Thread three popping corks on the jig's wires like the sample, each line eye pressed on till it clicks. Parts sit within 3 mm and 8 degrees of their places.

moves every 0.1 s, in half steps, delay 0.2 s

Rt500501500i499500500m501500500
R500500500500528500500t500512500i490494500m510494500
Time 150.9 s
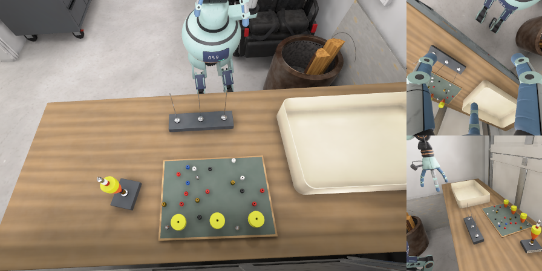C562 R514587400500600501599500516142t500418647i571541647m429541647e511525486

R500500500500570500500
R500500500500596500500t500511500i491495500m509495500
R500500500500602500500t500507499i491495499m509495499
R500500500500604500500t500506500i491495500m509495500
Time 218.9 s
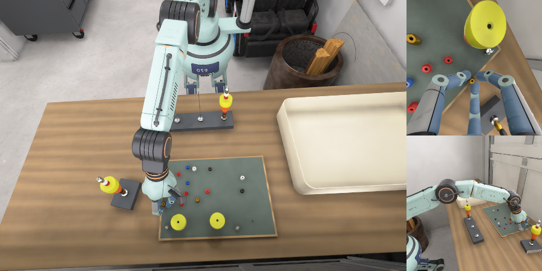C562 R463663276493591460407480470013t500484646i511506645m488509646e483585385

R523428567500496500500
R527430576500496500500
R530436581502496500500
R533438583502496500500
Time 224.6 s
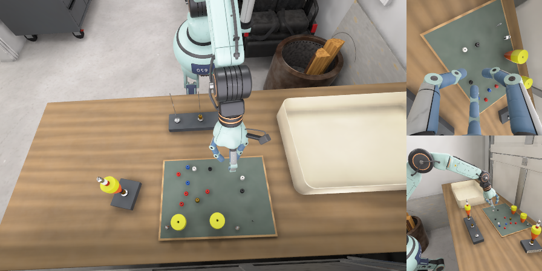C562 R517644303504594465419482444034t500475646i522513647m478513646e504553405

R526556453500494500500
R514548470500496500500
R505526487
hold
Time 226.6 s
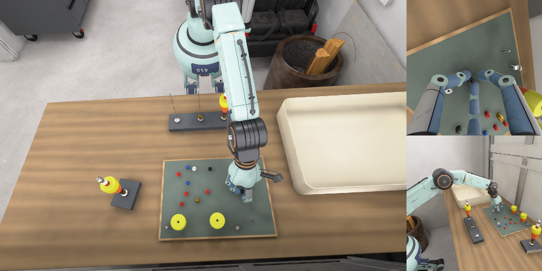C562 R527665286505594466422483440015t500484646i512507646m486508646e509578388

R492450526
R483436543500504500500
R474432557500506500500
R468436567500506500500
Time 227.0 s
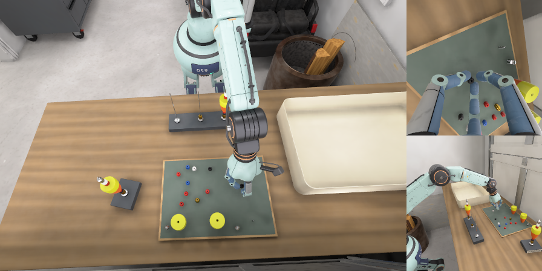C562 R525658290505594466422483440014t500484646i511507645m487508646e508572391

R465438573502508500500
R463440574502508500500
R463442574502506502500
R464442576502506502500
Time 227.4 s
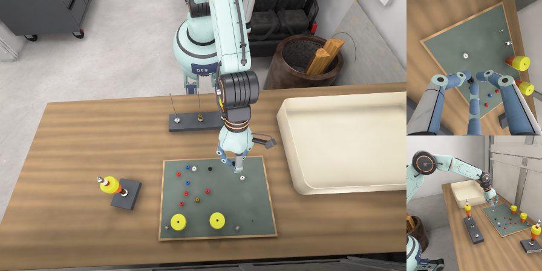C562 R517642307504594465418483445014t500484646i511507645m487508646e504550408

R463442574502508500500
R463442574502508500500
R462442576502508500500
R462446578502508502500
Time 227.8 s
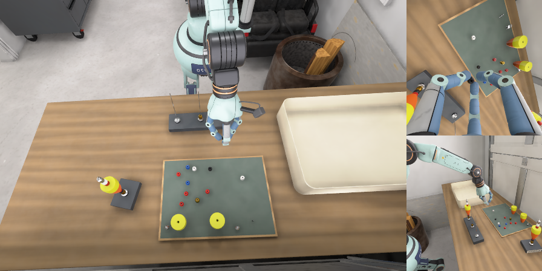C562 R509630323502594465416483449014t500484646i511507645m487508646e500537425

R460452579502508502500
R462462578502508500500
R464472576
R469484562500504502500
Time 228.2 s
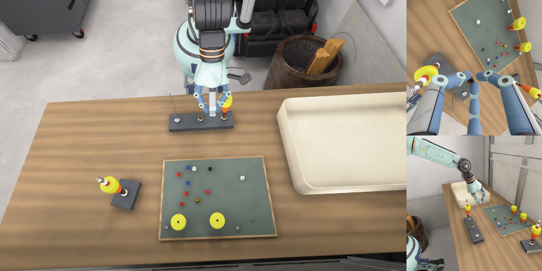C562 R501619340500594465413483454014t500484646i511507645m487508646e497529443

R477494544
R488500521502502500500
R497500505
hold
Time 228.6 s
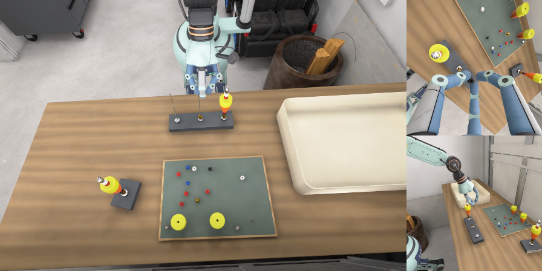C562 R496617351499594465412483456014t500484646i511507645m487508646e497527453

hold
Rm500498499
hold
R500500500
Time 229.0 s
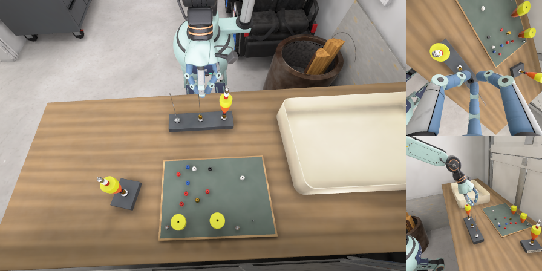C562 R496617351499594466412483456014t500484646i511507645m487508646e497527453

hold
hold
R488500513
R478502521
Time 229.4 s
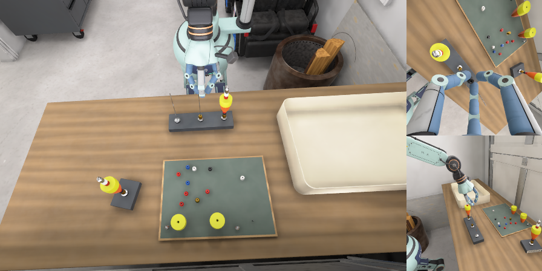C562 R496617351499594466412483456014t500484646i511507645m486508646e497527453

R480502521
R487502513
R493508506502500500500
R498514500
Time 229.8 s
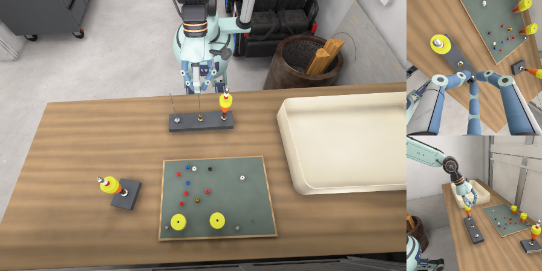C562 R492618355499594466412483456014t500484646i511507645m486508646e497526456

R500518500
R500522500
R500530500
R500538500m502499500
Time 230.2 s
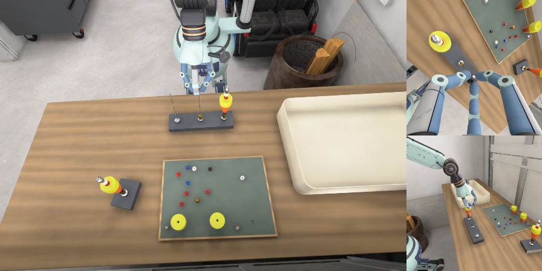C562 R492621355500594466412484456014t500484646i511507645m486507646e497527455

R500536500
R500528500
R500516500
hold
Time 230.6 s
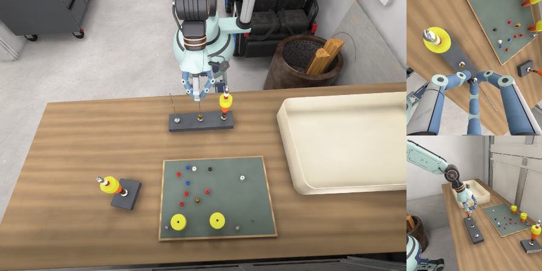C562 R492629355499594467412484456014t500484646i511507645m486508646e497527451

hold
hold
hold
R502492479
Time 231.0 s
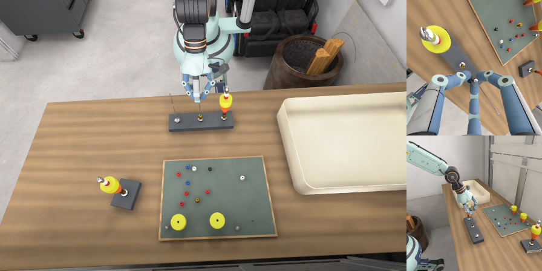C562 R492629355499594466412484456014t500484646i511507645m486508646e497527451

R502490454t500501500m500499500
R505504429t500499500i501501500m499501500
R508522414500498500500t500491501i509505501m491505501
R508534406t500490500i510506501
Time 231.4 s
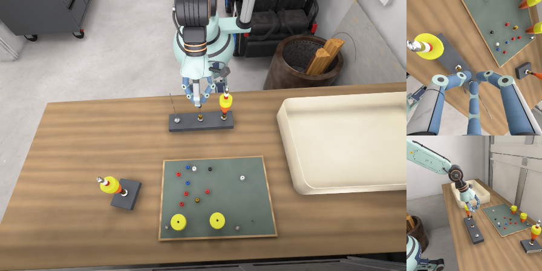C562 R492628348499594467412484456013t500485646i511507645m487507646e497528447

R508538406498498500500t500492500m493504500
R511540410i505503501
R511540410
R510540408498498500500m499501500
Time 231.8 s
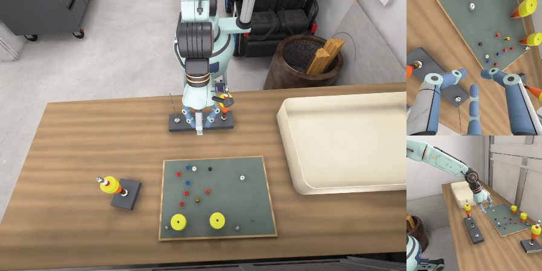C562 R495636326500594467413484454033t500475646i521512646m479512646e496538424

R508540408
R508542408498498500500
R509544410
R508550416498498500500
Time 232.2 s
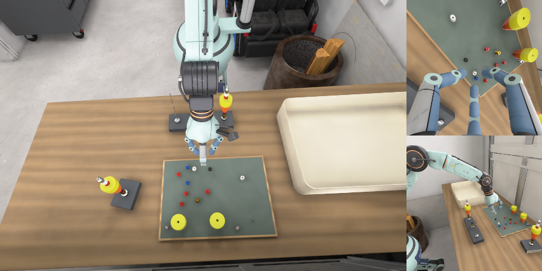C562 R497645306500594467413483453034t500475646i521513647m478513646e497552406

R508556425
R504552446496498499500
R503544467
R501524485
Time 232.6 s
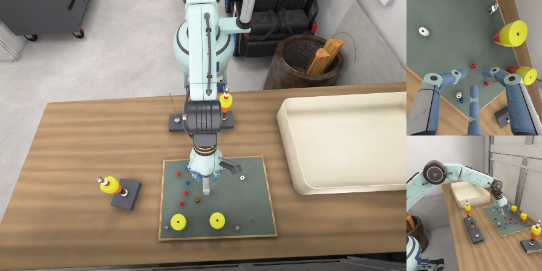C562 R498655291500594467414483452034t500475646i522513647m478513646e497565394

hold
R500500500
hold
hold
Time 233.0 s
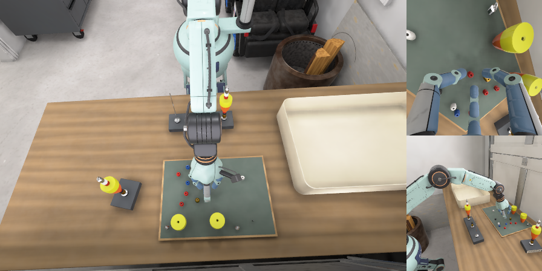C562 R498660288500594466414483452034t500475646i522513647m478513646e497571391

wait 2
R499514496t500510500i491495500m509495500
R498530492t500501500i497498499m503499499
R498530490t500503500i497498500m503498500
R499518494t500504500i496497500m504497500
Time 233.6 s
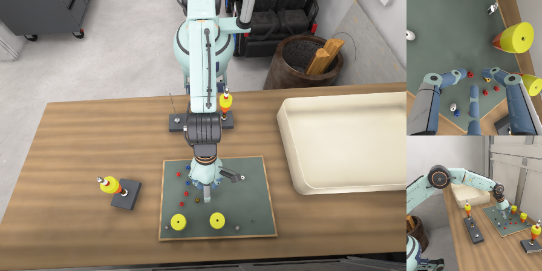C562 R498661287500594465414483452032t500476646i521512647m479512647e497571390

R500508498t500504500i497498500m503498500
R500504500t500504500i496497500m504498500
Ri497499499m502499499
Rt500501500i497498499m503499499
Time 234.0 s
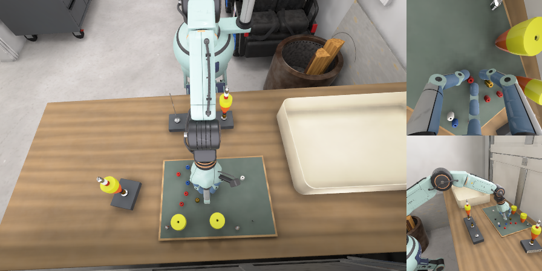C562 R498665286501594465414483452019t500482646i515508647m485509646e497575389

R500498500t500501500
R500490502m502499499
R499468513t500502499
R498446529
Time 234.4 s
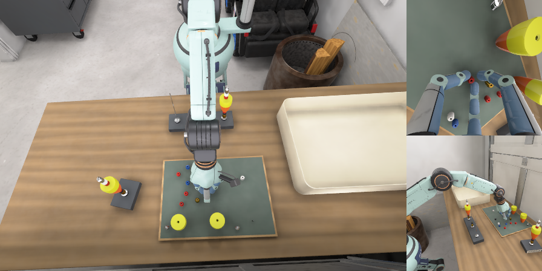C562 R498665286501594465414483452015t500483646i512507646m487508646e497574389

R498428548i499500500m501498500
R495422562t500501500
R494424573502502502500
R493426579
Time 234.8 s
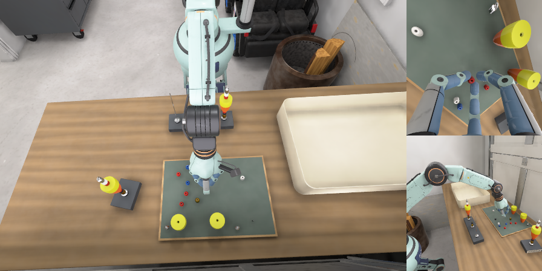C562 R498653294501594465414483452014t500484646i511507646m487508646e497560398

R493428581502502500500m502498499
R493428581
R493430581502502500500
R491430582
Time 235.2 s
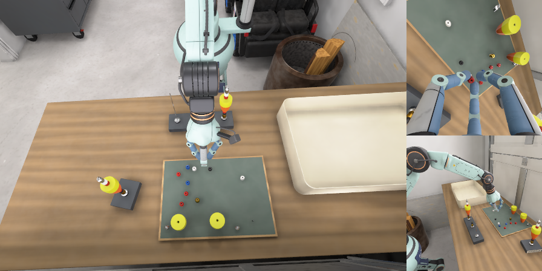C562 R496639309500594465413482453013t500484646i511507646m487508646e497547411

R491428582
R494428583502502500500
R494438585
R492448592502502502500
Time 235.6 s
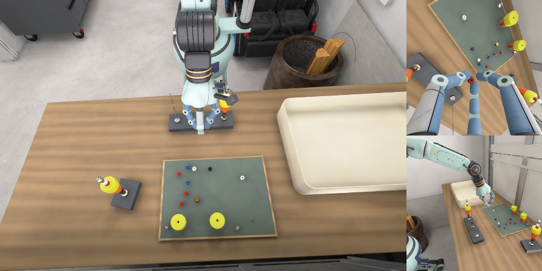C562 R495621329500594465413483454013t500484646i511507646m487508646e496532435

R492476594502502502500
R493504590502502500500
R493520569
R496524546
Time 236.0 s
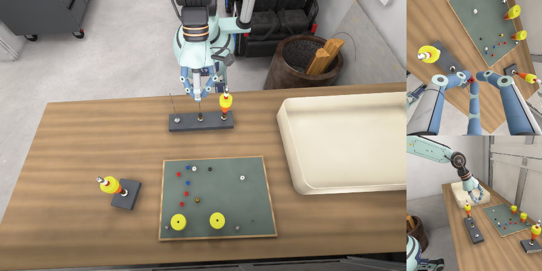C562 R493613349499594465412482456013t500484646i511507646m487508646e497526455

R499516523
R499506506
hold
hold
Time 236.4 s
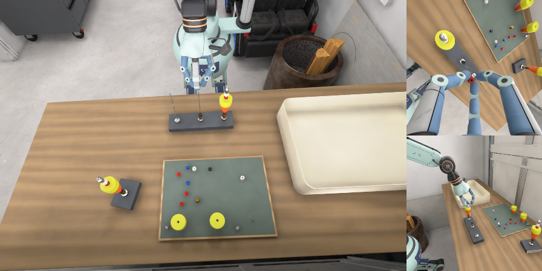C562 R492617358499594466412483456013t500484646i511507646m487508646e497526459

hold
hold
hold
R500500492500500498500
R498500484499500496500
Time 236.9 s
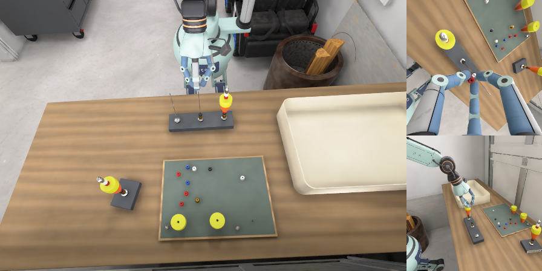C562 R492617358499594466412483456013t500484646i511507646m487508646e497526459

R497502484499500494500
R498504490
R499508496
R500512500
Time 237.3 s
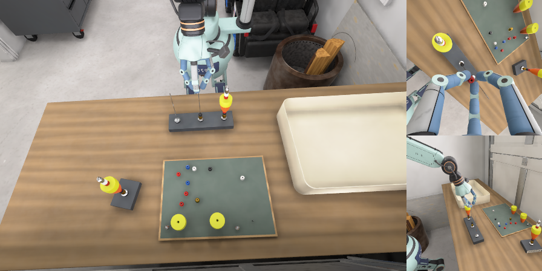C562 R492618355502594465411485456013t500484646i511507646m487508646e497526457

R500518500500500498500
R500522500
R500530500
R500536500
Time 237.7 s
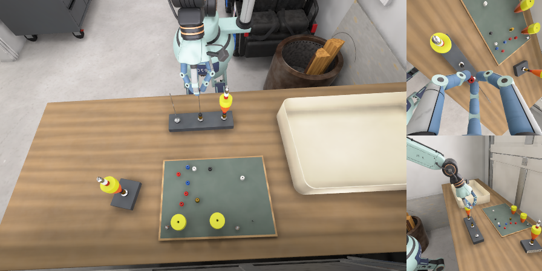C562 R492621355503594465411486456013t500484646i511507646m487508646e497526455

R500536500
R500530500
R500516500
hold
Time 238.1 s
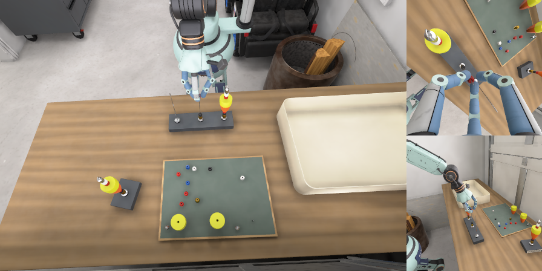C562 R492628355503594465411486456013t500484646i511507646m487508646e497527452

hold
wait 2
R501492477m501499500
R504484452498500500500t500501500m501500500
R510490426494500501500t500497500i503502500m498502500
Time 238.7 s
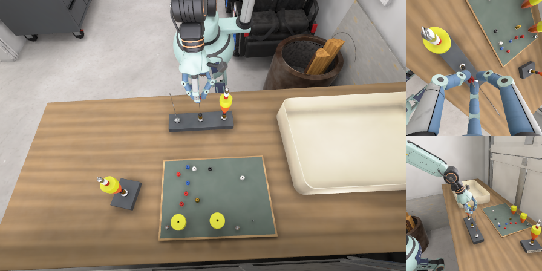C562 R492629355503594465411486456013t500484646i511507646m487508646e497527452

R515502409490498502500t500485500i514508500m486508500
R517512400490498502500t500473501i525514501m476513501
R516516396490498500500t500478500
R516518396488498501500
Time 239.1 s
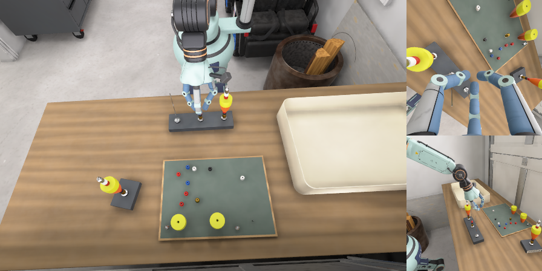C562 R494627340502592462412484456020t500480646i514508646m485509646e496530441

R516518396488496501500
R516518398490496500500
R518518396490498500500t500499500
R518518396488498503500m499501500
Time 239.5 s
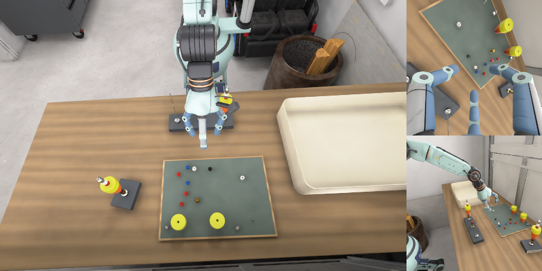C562 R498631314502589455413480455066t500458646i536521647m465520647e497541419

R516518398488498503500
R518518396488498501500
R516520398486496501500
R515528400486496501500
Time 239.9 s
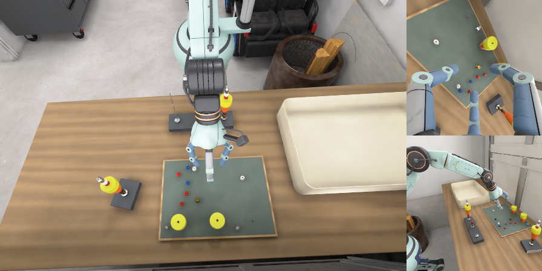C562 R501635292502586449414476456068t500458646i536521647m464521647e498554403

R512536407488498501500
R509540428492498502500
R504536454494498501500
R503522477
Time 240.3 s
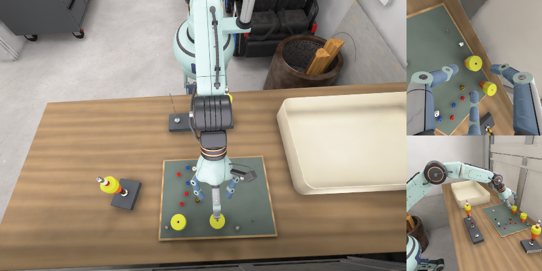C562 R504642271502582443415472456068t500458646i536521647m464521647e500572390

hold
hold
hold
hold
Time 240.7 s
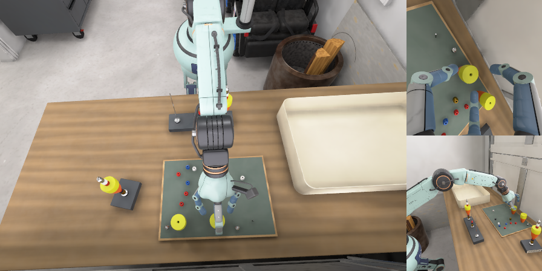C562 R505646266502581442415471456068t500458646i536521647m464521647e500576388

hold
hold
R500518484t500510500i495497500m505497500
R500536471
R500538473t500505500
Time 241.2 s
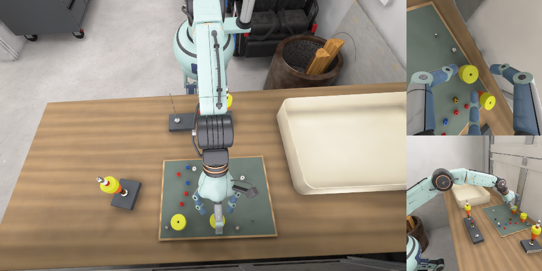C562 R505646265502581441415470456066t500459647i536520647m464521647e500578387

R501520485t500504500i495497500m505497500
R501506496t500501500i498499500m502499500
Rt500503500i497498499m503498499
Rt500501500i499500500
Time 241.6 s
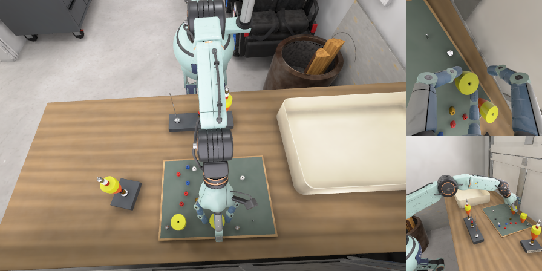C562 R505652262502581442415471456053t500467647i530517647m469518647e500585384

Rt500502499i497498499m504498499
R500494500
R500484500
R500472500t500502500
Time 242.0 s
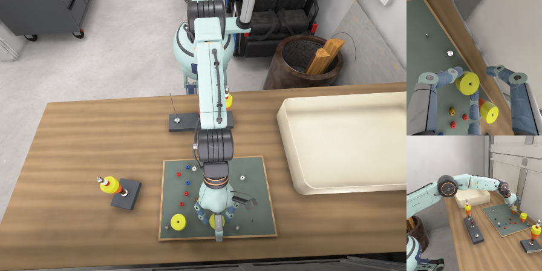C562 R505651261502581441415471456048t500468646i528516646m472517646e500586384

R498462502m501498500
R497444515
R494432530i499500500m502497499
R487430554502502500500
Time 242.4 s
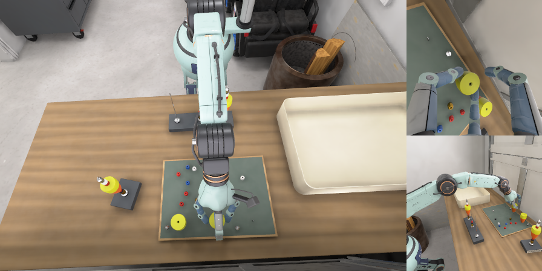C562 R505643263502581441415470456048t500468646i527515646m472517647e500581385

R482438576504504499500
R479446591506502501500
R480454595506502501500
R480458593
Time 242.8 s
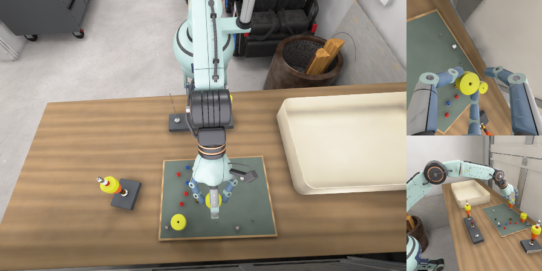C562 R502631275502582442415471457047t500468647i526515646m472517646e499565394

R478458595506502501500
R478458595506504501500
R480458593506504501500
R480458595506502501500
